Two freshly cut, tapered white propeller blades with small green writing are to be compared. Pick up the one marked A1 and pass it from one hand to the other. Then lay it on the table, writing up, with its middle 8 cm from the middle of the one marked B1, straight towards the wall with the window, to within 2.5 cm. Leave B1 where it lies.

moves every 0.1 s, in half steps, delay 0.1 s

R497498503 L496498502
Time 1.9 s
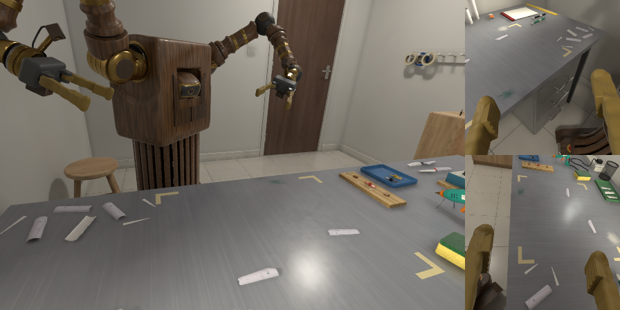C523 R433524377589546509509503400100e415436397 L536532459453536419412471538100e528462554

E490492
E466474
E438453
E420440
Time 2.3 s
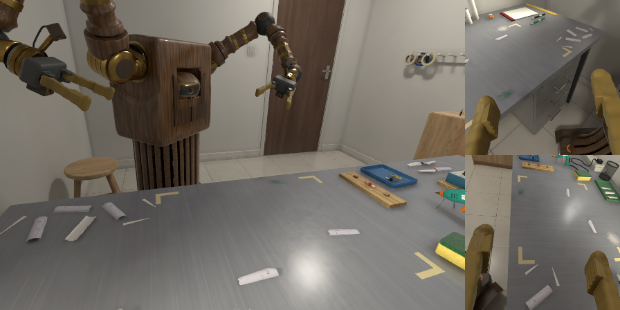C523 R433524377588546509509503400100e415436397 L536532459453536419412471538100e528461554

E424443
E449461
R496500500
hold
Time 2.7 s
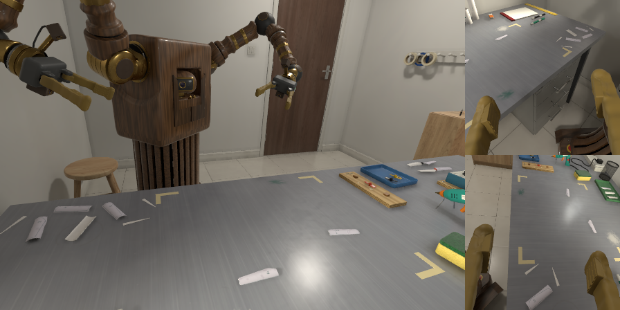C523 R433524377589546509509503400100e415436397 L536532459453536419412471538100e528461554

hold
hold
hold
hold
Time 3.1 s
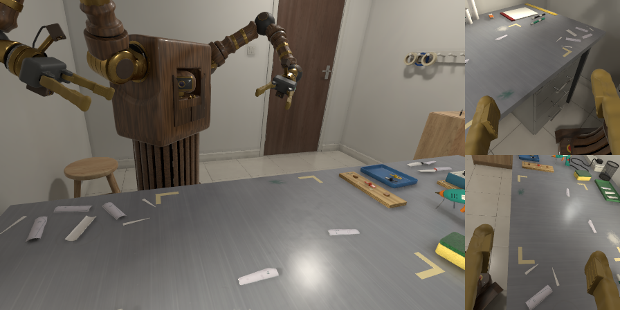C523 R433524377589546509509503400100e415436397 L536532459453536419412471538100e528461554

E502502
E519516
E543536
E561551
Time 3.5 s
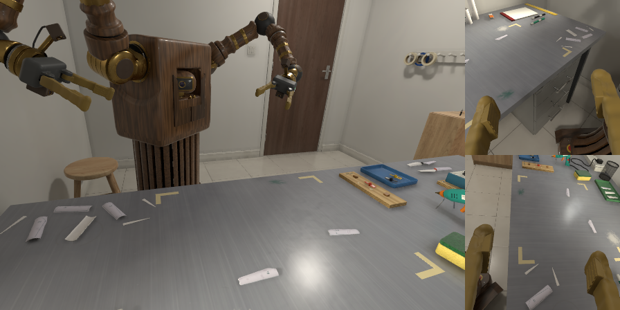C523 R433524377589546509509503400100e415436397 L536532459453536419412471538100e528461554

E559549
hold
hold
hold
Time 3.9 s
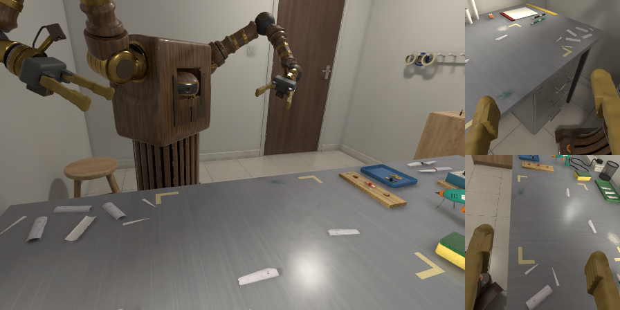C523 R433524377589546509509503400100e415436397 L536532459453536419412471538100e528461554

hold
hold
hold
hold
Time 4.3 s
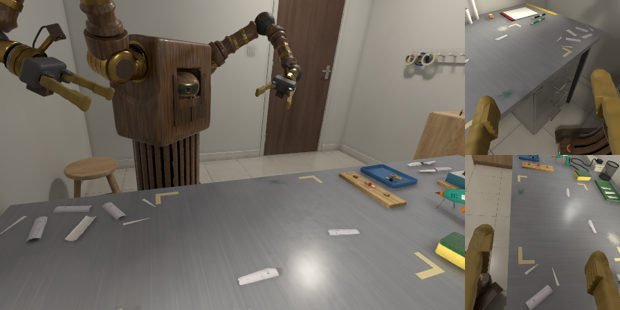C523 R433524377589546509509503400100e415436397 L536532459453536419412471538100e528461554

R514504493e547512490
R537510484e573520483
R570518474e588524486
R593524468500500500497e585522494
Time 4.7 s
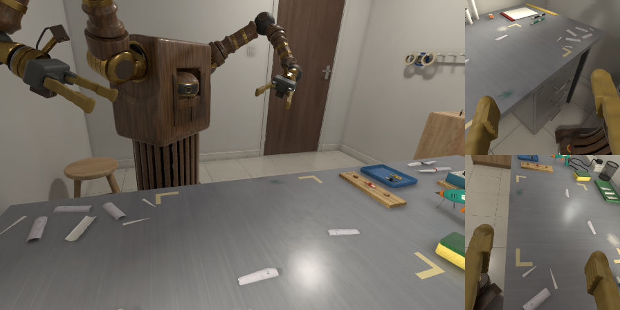C523 R439526375588546509509503400100e421438395 L536532459454537419412471538100e528461554

R607526468e582520503
R618524470e580520509
R624522471e582520513
R626522475500504500500e583522519
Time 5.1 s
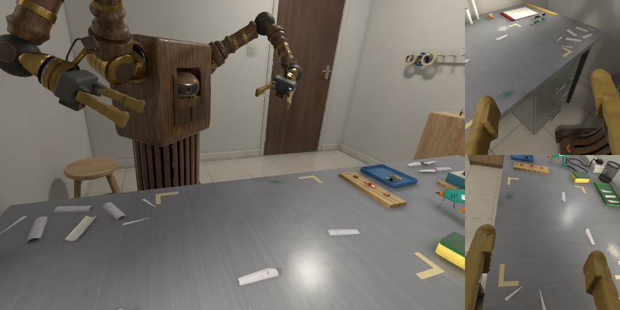C523 R459530369588546510509503400097e432441395 L536532459454537419412471537100e528461554

R625522477501512506500e589520532
R627524478504520512496e595520548
R629522479505526518500e600520563
R627524481505528518495e599526568
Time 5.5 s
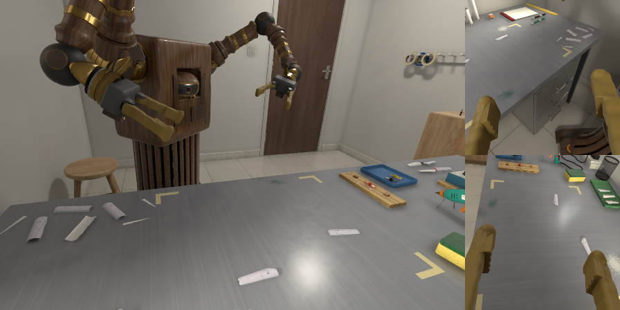C523 R484535364585552502499506400092e445443402 L536532459454537419412471537100e528461554

R627524481505530518500e595532570
R626526482505532518500e589538568
R628528484505532518500e585544563
R627528485505532515500e580550557
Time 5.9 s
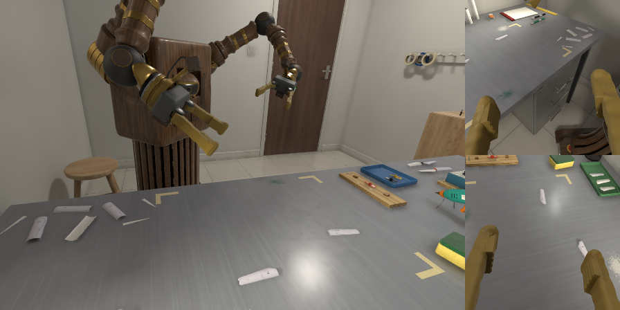C523 R506540361578561489481508402092e458446415 L536532459454537419412471538100e528461554

R626530487503532514500e567550537
R626532487503532514496e553548518
R625534489503532514500
R622540489503534514500
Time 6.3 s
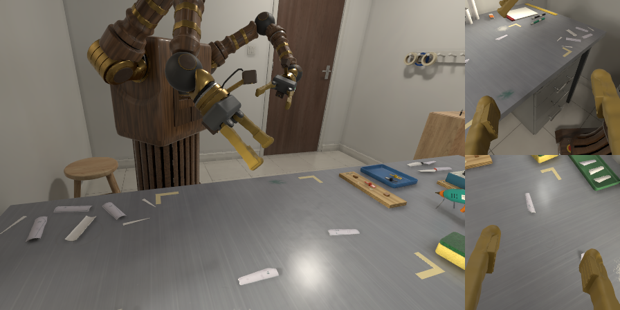C523 R528547358570568478463508408088e467452421 L536532459454537419412471538100e528461554

R618544491503534514500
R612552497501532513500
R589548499501528510500
R564546501500522507500
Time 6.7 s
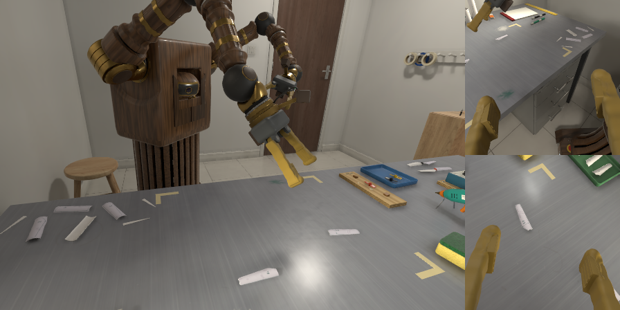C523 R547556357559574468446506416088e474461420 L536532459454537419412471537100e528461554

R552536501498518506500e489554378
R552528498498516503500e477564356
R560540496498520503500e491596367
R568560495497526505500
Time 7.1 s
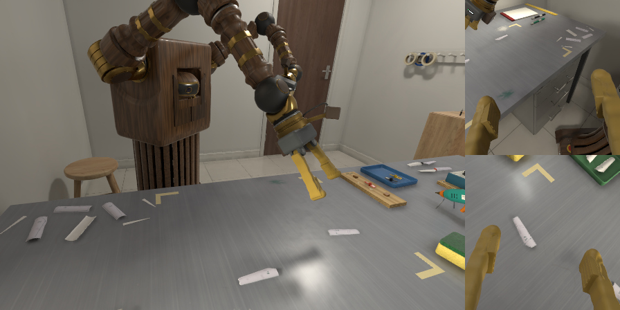C523 R556561356554575462439503421088e472468405 L536532459454537419412471537100e528461554

R563582498498530506500
R548594500498528506500
R524586504499520504500
R509570508
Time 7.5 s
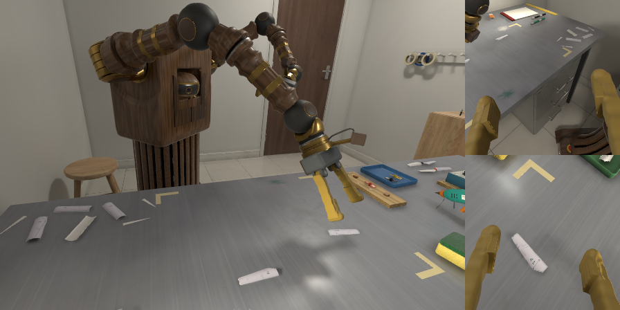C523 R567577354543577452426500433088e479489400 L536532459454537419412471537100e528461554

R499544509
hold
hold
hold
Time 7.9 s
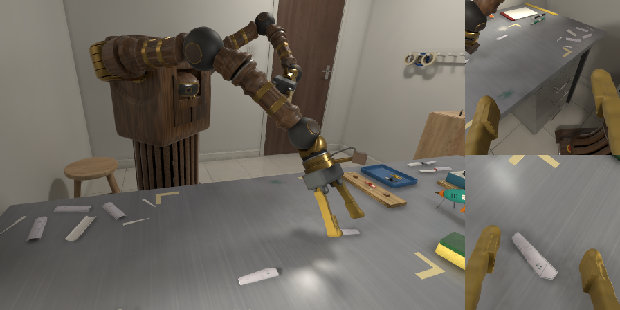C523 R567581354542577452425500434088e480495401 L536532459453537419412471538100e528461554

hold
hold
R491496511
R491494511
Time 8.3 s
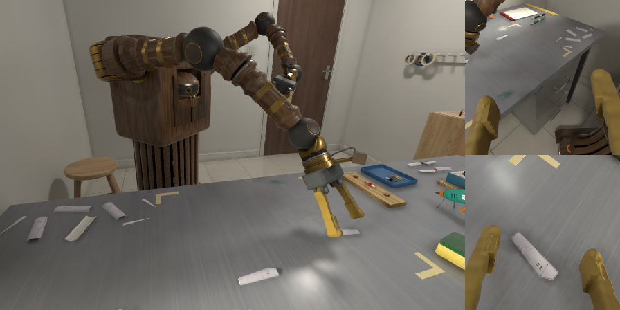C523 R567581354542577452425500433088e480495401 L536532459453536419412471538100e528462554

hold
hold
hold
R492496509500500500460
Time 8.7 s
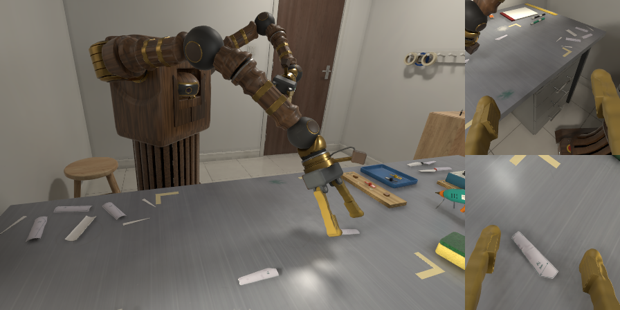C523 R567581355542577452426500433088e480495401 L536532459453536419412471538100e528462554

R492498509501500498460
R491504506499500497460
R491506506499500497460
R491508506498498499460
